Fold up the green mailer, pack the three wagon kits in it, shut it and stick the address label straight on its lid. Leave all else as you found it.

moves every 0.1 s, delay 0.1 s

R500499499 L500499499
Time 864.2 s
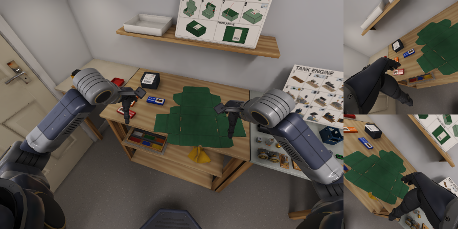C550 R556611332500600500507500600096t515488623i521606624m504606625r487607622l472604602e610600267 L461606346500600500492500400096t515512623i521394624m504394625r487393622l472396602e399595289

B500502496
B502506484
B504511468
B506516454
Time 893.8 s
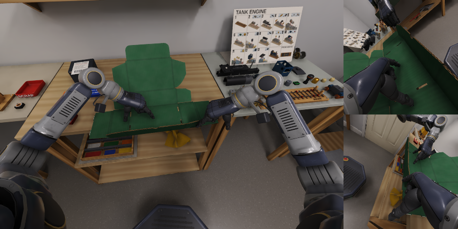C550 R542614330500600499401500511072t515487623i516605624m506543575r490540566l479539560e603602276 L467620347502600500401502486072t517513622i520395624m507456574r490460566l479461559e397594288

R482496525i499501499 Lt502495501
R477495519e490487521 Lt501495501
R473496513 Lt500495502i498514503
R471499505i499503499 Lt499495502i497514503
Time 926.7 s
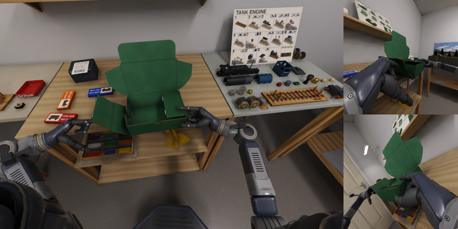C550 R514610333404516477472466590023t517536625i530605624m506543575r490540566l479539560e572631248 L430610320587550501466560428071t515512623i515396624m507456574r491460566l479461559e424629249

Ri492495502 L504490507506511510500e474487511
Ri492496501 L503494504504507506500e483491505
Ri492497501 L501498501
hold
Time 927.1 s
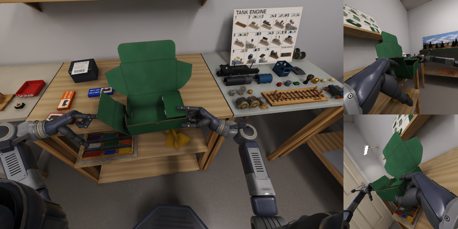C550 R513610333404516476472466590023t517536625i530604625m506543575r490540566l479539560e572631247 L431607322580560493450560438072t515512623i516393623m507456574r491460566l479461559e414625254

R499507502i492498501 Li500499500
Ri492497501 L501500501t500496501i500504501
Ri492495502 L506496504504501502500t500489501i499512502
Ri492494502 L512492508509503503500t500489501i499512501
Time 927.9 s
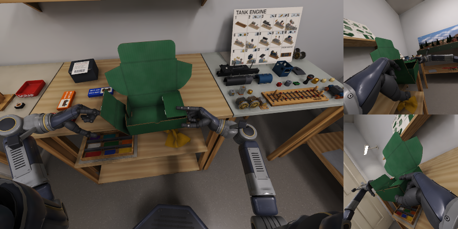C550 R514610333404516476472466590023t517536625i530605625m506543575r490540566l479539560e572631248 L437603326577564499444567451045t515494624i515412625m507456574r491460566l479461559e413624257

Ri492496502 L514495507509504502500t500488500i500513500
L513495507509504502500t500490500i500511500
L513496506510503503500t500495499i500506499m500500499
Ri492495502 L513497506510503503500t501484497i502516497m500500497r500500497l500500498
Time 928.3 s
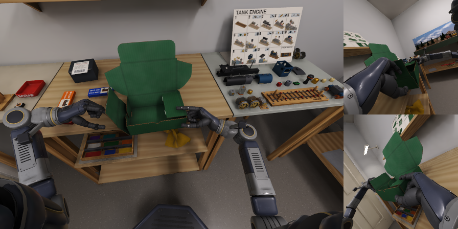C550 R513610333404516476472466590023t517536625i530604625m506543575r490540566l479539560e572631248 L442601329574567504439570464023t515480624i515427625m507456574r491460566l479461559e413623260

L513497506509504503500t503472492i504526492l501500497
L513497506509504503500i503523493m500500497
L513498506509504503500t499511503i498486504m499500502r499500502l500500502
L513499505509504502500t498519505i496475506m499500503l500500502
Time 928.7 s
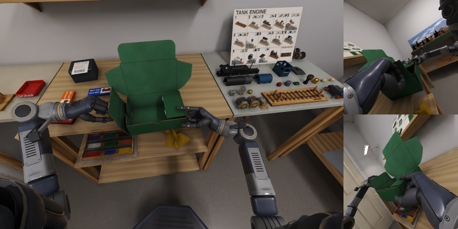C550 R513610333404516476472466590023t517536625i530605625m506543575r490540566l479539560e572631248 L448600332572569509434572479000t517459620i518449620m507456571r491460563l479461557e413623263

L513500504507503502500i496472505m500500502r500500502
L513501504504501501500i497481501m500500501r500500501l500500501
L511502503m500500501
L511503502
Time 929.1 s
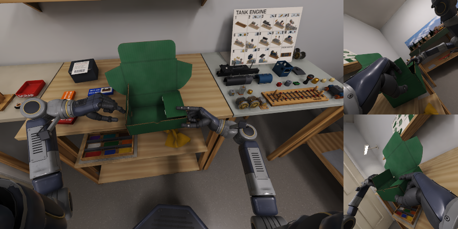C550 R514610333404516476472466590023t517536625i530605625m506543575r490540566l479539560e572631248 L453600334571570513432572487022t515478624i514424625m506457573r490460566l479461559e414623265

L512503502i499494501e501501499
L512504502
L509504502i500499501
L508504502i501501500
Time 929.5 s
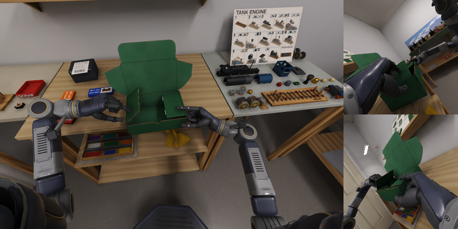C550 R514610333404516476472466590023t517536625i530605625m506543575r490540566l479539560e572631248 L457601334571569513432572487026t515479624i513419626m506457574r490460566l479461560e415623264

L505503501i501504500
L503502500i501504500
Li501505500
Li501506499
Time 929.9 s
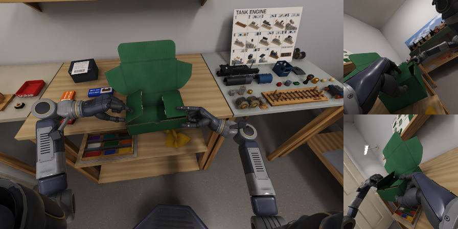C550 R513610333404516476472466590023t517536625i530605625m506543575r490540566l479539560e572631248 L459602335571569513432572487024t515479624i514421626m506457574r490460566l479461560e416624264

Li501507499
L501503500500501502500i501508499
L503507500499501504500i501508499
L505510500498500507500i501509499
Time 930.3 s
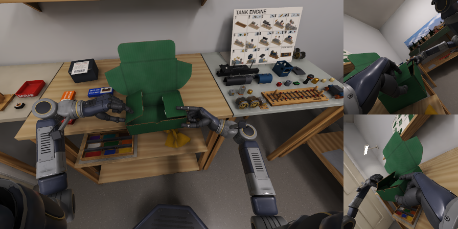C550 R513610333404516476472466590023t517536625i530605625m506543575r490540566l479539560e572631248 L459602335570570513431571488023t515479624i515424626m506457574r490460566l479461560e416624264

L505510500498500510500
L504508501498500512500i501506499
L504506501497500515500t501496499m500500499
L505505501496500518500t501492499i501506499m500500497r500500497l500500498
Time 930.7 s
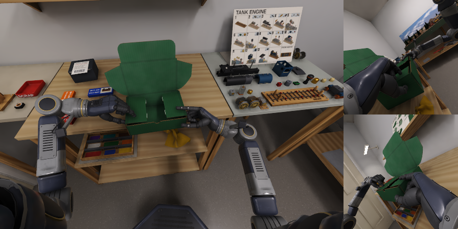C550 R513610333404516476472466590023t517536625i530605625m506543575r490540566l479539560e572631248 L461606335559580511421560486021t515479624i515428625m506457574r490460566l479461560e414623266

L505505501496500519500l501500497
L506505501496500519500m500500497r500500497
L506506500496500519500t500496499m500500497r500500497l501499497
L506506501496500519500t500498499i500501500m500500497r500500497e487483516
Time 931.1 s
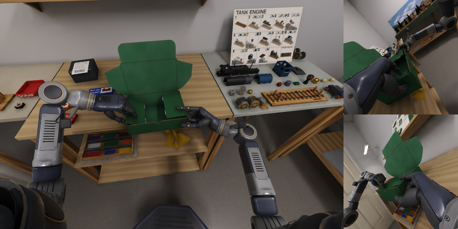C550 R514610333404516476472466590023t517536625i530604625m506543575r490540566l479539560e572631248 L462607335535594507408535483017t515475624i516431624m506457571r490460563l479461557e409617272

L506506501496500518500t501499500i500499501m500500497l500500498e488481518
L505506501496500518500t501500500i500498501r500499499l500499499
L505506501496500519500m500499500
L504506501496500519500t501499500i500499500m500500501r500499501l500500501
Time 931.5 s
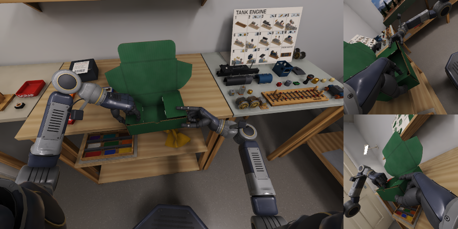C550 R513610333404516476472466590023t517536625i530604625m506543575r490540566l479539560e572631248 L463609335508600501402508483020t515477624i515428625m506456568r490460560l479460555e404609280

L504506500496500518500t500499500m500500502r500500502e491473521
L503505500497499516500t500498500m500500502l500501502e489471518
L501503500498499510500t501495499i500503499
L500502500t501491498i500506499m500500499r500499498l500500499
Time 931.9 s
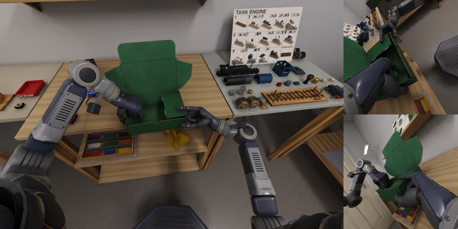C550 R513610333404516476472466590023t517536625i530604625m506543575r490540566l479539560e572631248 L463611335484599497403483482022t515479624i515427625m506456570r490459562l478460556e401598289

Lt501490498i500507499m500500497r500500497l501499498
Lt501489498i501507499
Lm500500497r500499497l501499498
Lt501493499i501504499m500500497r500499497l500499498
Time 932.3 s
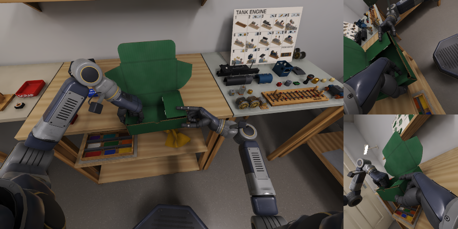C550 R513610333404516476472466590023t517536625i530604625m506543575r490540566l479539560e572631248 L463611335482598496403482482018t515477624i515430625m506456567r490459560l479460554e401597290

Lm500500497
R500505503498499498500 L500500500500500501500t501488498i500507499m500499498r499499499l500500499
R502500508503496495500 L497501500499501504500t501482496i501513497m500499500
R505494513508493494500 L495501499499501506500t502482496i502514497m500500501r500500501e494486505
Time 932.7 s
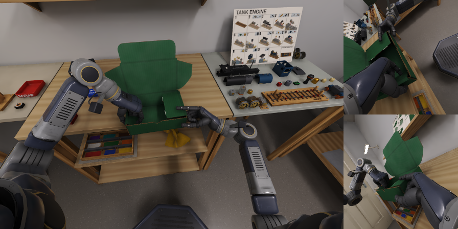C550 R514610334405518475470465589022t517536625i529603625m506543575r490540566l479539560e573631248 L462611335481598496403481482017t515475624i515431624m506456564r490458557l478459552e401597290

R507486512511492494500i493499500 L496500499499500505500t501481495i502516496m500500502l500500501e491484502
R509480508513492493500i493502499 L497499498500500502500t501484495i502515496e493489499
R513478506514493493500t500501499i493505498 L497499497t501484495i502516495
R517480507514493494500t500503498i493504498 L497499497t501482494i503518494
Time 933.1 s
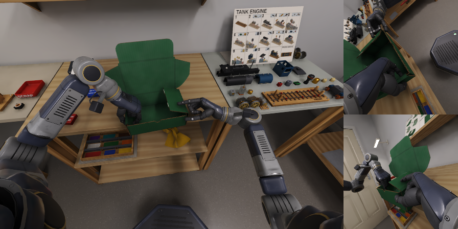C550 R517605337411533469456453577022t517535625i520602625m506543575r490540566l479539560e582625259 L460611334476597496404475483007t516468623i515436624m506456565r490458558l478459553e398592290

R521484508514492494500i497505498 L498499499t501480493i503520493l501500499
R525489509514492494500t500500501i502503499 Lt501479493i503521493m500500499
R528493510514492494500i505502500 Lt501478492i503522492r500499499
R528497510514492494500t500498501i505499501 Lt502477491i504522492
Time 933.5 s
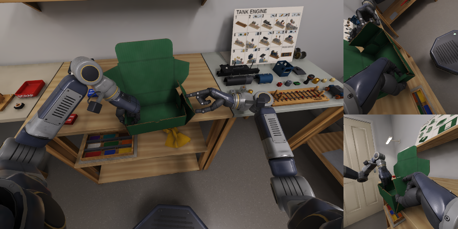C550 R527599341418548468443443560023t517537624i517607623m506543575r490540566l479539560e589617270 L460611334476597496404476483003t516465623i516439624m506456565r490458558l479459553e397592289

R526502510514492494500 Lt502477491i504523491
R522505508512493495500 Lt502475490m500500499r499500499l500500499
R512504504507496497500 Lt502474489i503521490
Lt501472487i500522489
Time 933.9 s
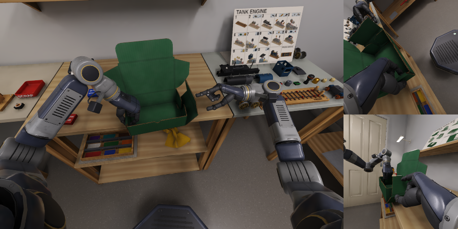C550 R538600345426560469433439542023t517536624i521606624m506543575r490540566l479539560e593608279 L460611334476597496405475483000t518463623i521444624m506455564r490457557l479459552e397592290

Lt501472487i501523489r500499499l500499499
hold
Lt504472487
hold
L500500498
R501500498
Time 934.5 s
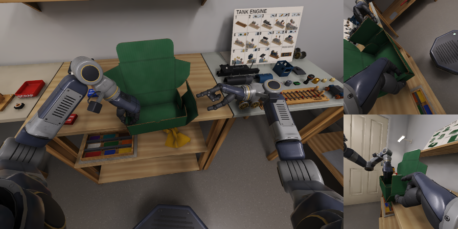C550 R538601346426560469433439542023t517536624i521606624m506543575r490540566l479539560e594608279 L460611334476597496404475484000t515463623i516444624m506455563r490457556l478458551e397592290

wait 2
R500499499
Rt499495500i497499500
R502500503504497498500t497486500i494491501
R504502507510494496500t498486500i495489501e503485515
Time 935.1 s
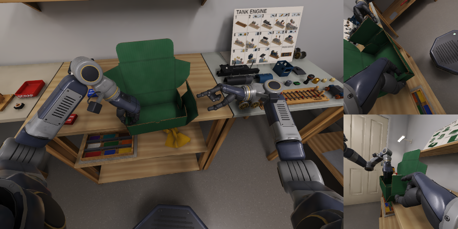C550 R539601345426560469433439542024t517535624i520605624m506543575r490540566l479539560e594608279 L460611334476597496404475483000t515463623i516444624m506455563r490457556l478458551e397592289

R504504508514493495500i497486501e503483516
R502506506514492494500i499487500
R499505503512493495500t500499500i500488500
R497504500509495496500i500489500
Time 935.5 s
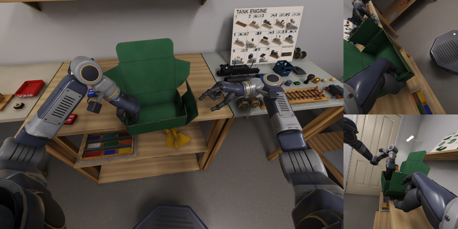C550 R540603349434570474425438523030t515522624i515590626m506543575r490540566l479539560e594601285 L460611334476597496404475484000t515463623i516444624m506455563r490457556l478458551e397592290

R498502499506497497500i500488500
Rt500499500i500499500
R499500499500500500500t501511498i501491499m500500498r500500499l500500499
Rt500500499i500495500m500500499r500499500l500499500
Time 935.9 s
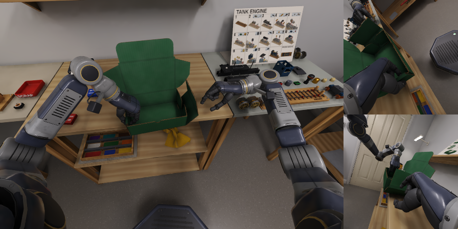C550 R540604349439576477421440514023t515522625i515577626m506543575r490540566l479539560e594600287 L460611334476597496404475484000t515463623i516444624m506455563r490457556l478458551e397592290

R500499499t501507499i501489499m500500499r500500499l500500499
R496498500501499501500t499495501i499499500m500500501r500500501l501500500
R486498503504498502500 Lt505472486i504522489
R478497505506497504500
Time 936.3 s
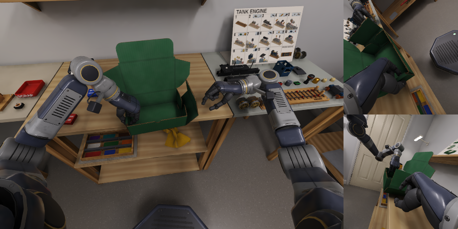C550 R539604349438575477422439513015t516527624i516570625m506543573r490540565l478539559e593600287 L460611334476597496404475483000t515463623i516444624m506455563r490457556l478458551e397592290

R476497504506496505500
R476496501507496505500t500499500
R475495498508495505500
R472496495509494505500e489502505
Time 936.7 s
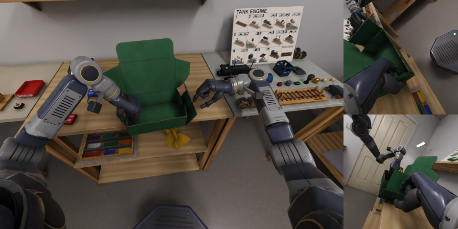C550 R529603352435573481425434503020t515522624i515572625m506543574r490540566l479539559e588600290 L460611334476597496404475483000t516462623i518444624m506455563r490457556l478458551e397592289

R465499493510494506500e487504504
R468502493509495505500
R480507495506497500500
R491509496503499494500
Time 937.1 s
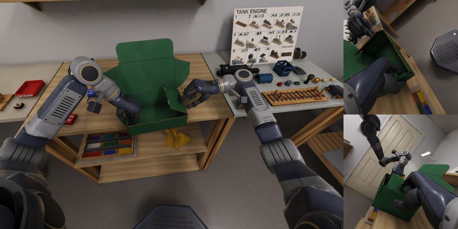C550 R515602350431570485431429487020t515522624i515572625m506543574r490540566l479539559e583602292 L460611334476597496404476483000t517462623i518443624m506455563r490457556l478458551e397592289

R496508497502500490500i500500501
R496507498502500487500
R495506498503500484500
R494506497504500482500i501497500
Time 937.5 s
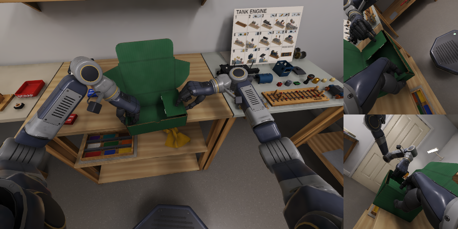C550 R513605349440579487423439484021t515522624i515574626m506543574r490540566l479539559e583601293 L460611334476597496405475483000t517462623i518443624m506455563r490457556l478458551e397592290

R495505497504500481500
R496505498504500481500i501495499 Lt505472487i503523489
R496505498504500481500e503482509
R496505498504500481500e501480511
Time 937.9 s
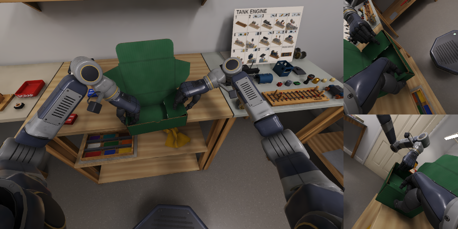C550 R512608349463592492410462481021t515522624i515573626m506543574r490540566l479539559e584595297 L460611334476597496404476483000t517462623i517444624m506455563r490457556l478458551e397592290

R497505499504501481500i500497500
R497504499505501481500
R497504499504500481500
R498505498504500482500
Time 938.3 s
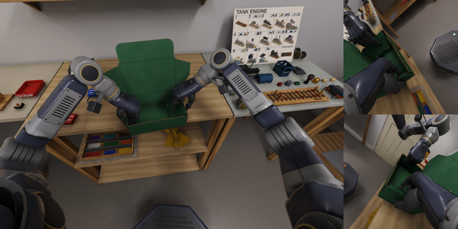C550 R511609349490599498403489480020t515522624i515571625m506543574r490540566l479539559e584587301 L460611334476597496404476484000t516462623i516444624m506455563r490457556l478458551e397592290

R498505498504500482500
R499504499503500485500
R500502499502500492500i499499500
hold
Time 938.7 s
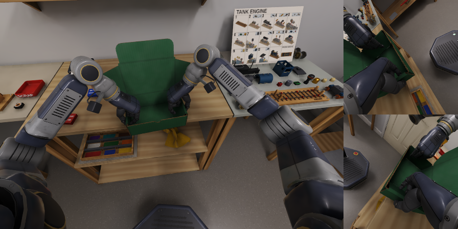C550 R510611349515599502403515479020t515522624i515570625m506543574r490540566l479539559e580580306 L460611334476597496404476484000t516462623i516443624m506455563r490457556l478458551e398592290

Ri499500500
hold
R502500500501500498500t500505500i500499500
R504500501501499495500
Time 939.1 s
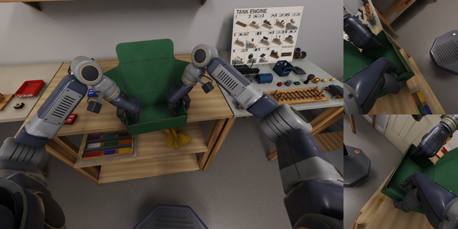C550 R511611349517598503404517480020t515522624i515571626m506543574r490540566l479539559e579580306 L460611334476597496404476484000t516462623i516444624m506455563r490457556l478458551e397592290

R505500501501498494500t500505500
R505500500501499496500t500505500
R505499500t500504500
R505499500t500504500e503496500
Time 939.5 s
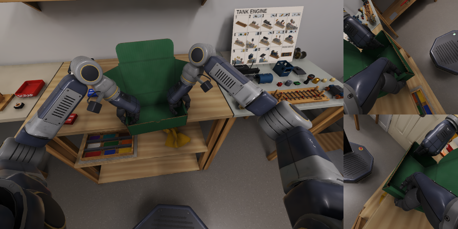C550 R512611349523597505405524478016t515527624i515572626m506543574r490540566l479539559e578578307 L460611334476597496404476484000t516462623i516443624m506455563r490457556l478458551e398592290

R504499500t500504500
R503499500t500504500
Rt500504500
Rt500500499
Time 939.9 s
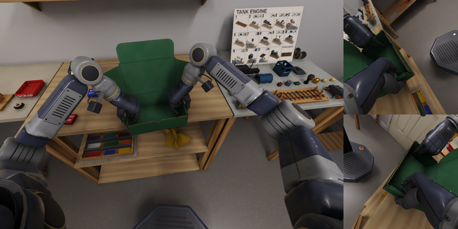C550 R513611349524597505406524478011t515532625i515573626m506544575r490540566l479539559e579577307 L460611334476597496404476484000t516462623i516443624m506455563r490457556l478458551e398592290

Rt501510497i502485497m500500498r500500498l500500499
Rt502522491i504474492m500500497r500500497l500500498
Rt503530486i505466487l500500497
Rt503529486i504472489m500500497r500500497
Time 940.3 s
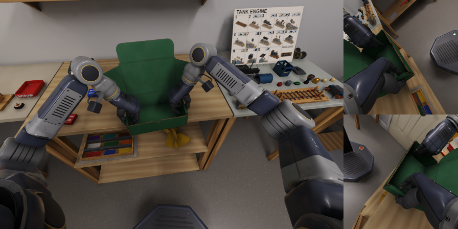C550 R513611349524597505406525478006t516535624i516567625m506544573r490540564l479539558e579577307 L460611334476597496404476484000t516462623i516443624m506455563r490457556l478458551e397592290

Rm500500497r500500497l501501497
Rt501529486i499477490m500500497
Rt503529486i504481492m500500497r500501497l501501498
Ri503485494m500500497l500500498
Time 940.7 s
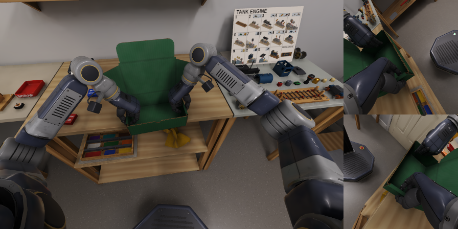C550 R514611349525597505406525478000t516537623i516558623m506545571r490541561l479540555e579577307 L460611334476597496404476484000t516462623i516443624m506455563r490457556l478458551e397592290

Rr500501497l500500498
Rm500500497l500500498
Rr500501497l500501498
Rm500500497
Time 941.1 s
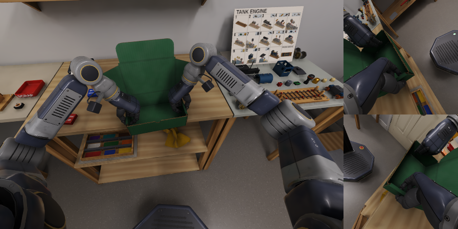C550 R514611349525597505406525478000t517538623i517557622m506547570r490542558l479540552e579577307 L460611334476597496404476484000t516462623i516443624m506455563r490457556l478458551e397592289

hold
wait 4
R500498499
hold
hold
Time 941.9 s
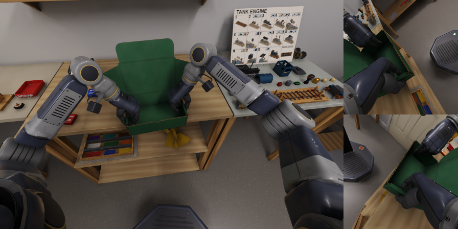C550 R514611349524597505406525478000t517538623i517557622m506548569r490542556l478541551e579577307 L460611333476597496404476484000t516462623i516443624m506455563r490457556l478458551e397592289

Rt503528486i501487495m500500498r499501499l500501500
R500499500500501501500t503524489i501489496 L500500500500500499500t506475488i504521490
R500497507499502506500t502520492i500493498 L497498510501501495500t505479491i503517493
R500496516498503512500t502517493i501496499 L494496522502501489500t505482492i502514494
R500497523497504515500t502515494i501498499 L492497529503501486500t504484493i501512495
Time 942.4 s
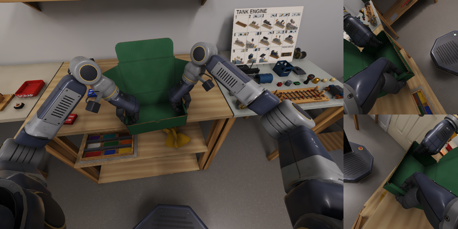C550 R513611351521598504405522479000t517538623i516557623m506549568r489543556l478542551e579577307 L459611335479598496404479484000t517462623i516443624m506455563r490457556l478458551e397592289

R499499526497505515500t501514495i500501500m500499499 L491499532503502486500t504485494i501510496
R500500525498505515500t501514495 L491501532502502486500t503486495i501509497m500501500
R501502521498505515500t501514495i499502501 L491503528502501486500t503487495i501508497
R502502513499504511500t500513496i501497499 L494503517502500490500i501507497e502503500
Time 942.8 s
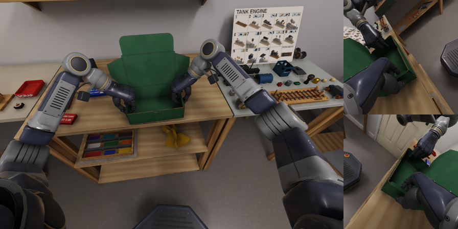C550 R512610361501600499401501484005t517535624i517557623m506552571r489543556l478542551e576579307 L457610349500600500401500487000t517463623i516443624m506454562r490457556l478458551e400595290

Ri501497499 L497503505501500496500
Rt500514496 Li501506498
L498503500
Rt500514495 Lt501487495
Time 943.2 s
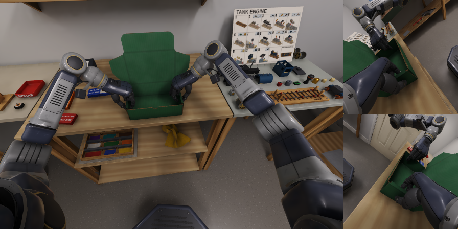C550 R511611365492600499401492487006t517533624i517556622m506552572r489543556l478542551e575580307 L456610354508600502401508488000t518463623i516443624m506453562r490457556l478458551e400595290

R504502501499501504500t500513495i500501500 L498504500500499497500t501489496i501505498
R505504501498501510500t499512496i499502500 L497506500501499490500t501490497
R505508501498501513500 L496509500501499488500i500504499
R505513501t499512497i499502501 L497514499t500490497i500503499
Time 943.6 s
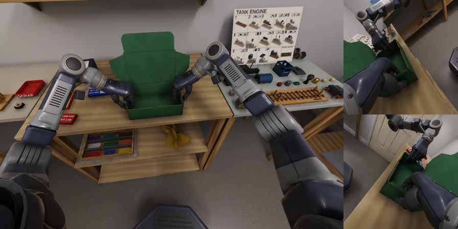C550 R511611365487599498402486487008t517532624i517556622m506553572r489543556l478542551e576582307 L457610354514599503402515488001t518464623i517444624m506453562r490457556l478458551e400597289

R505518501 L498519499t498491497i501506498
R505522501 L498524500
R505524501t500514496e504509496 L498527500497500500500
Rt500514496
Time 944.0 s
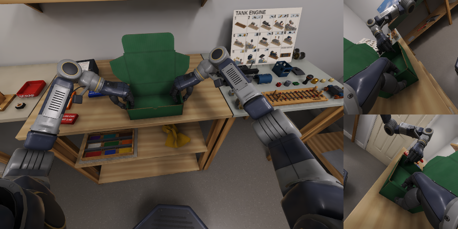C550 R510612366480598499403480487011t516530625i516558623m505554571r489543555l478542551e576585307 L456611356521598505403521488001t518464623i516443624m506453562r490457556l478458551e401600288

R505517501497501500500 L498521500496500502500
R505505501497501498500 L498510500496500504500
R505498501498501498500 L498503500496500504500
R505498501499501500500 L498502500t499492498
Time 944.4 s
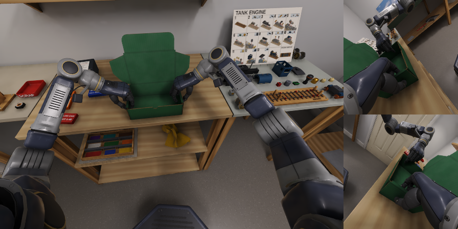C550 R510611366483598498402483487011t516530624i516558623m506554571r489543555l478542551e576583307 L456611355519598504403519488000t517464623i517443624m506453562r490457556l478458551e401599289

Ri500501500 Lt499492498i501507498
L498502498
hold
Ri500499500 Lt499492498i501510497
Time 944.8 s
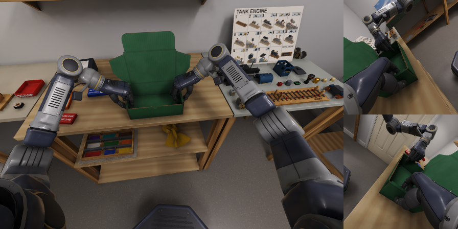C550 R511611365484599498402484487010t516530625i516558623m506553571r489543556l478542551e577582306 L456610354517598502402517488000t517462623i516442625m506454562r490457556l478458551e401598288

R503500500500501499500t502523492i502491497m501496497r500500501l501499501
R502500500501501495500t503533486i503481492 Li502511496m500501500
R502500500501501495500t503533486i503483492 Lt500492497i502511496
Rt503535485i502486493m500496497l500500499
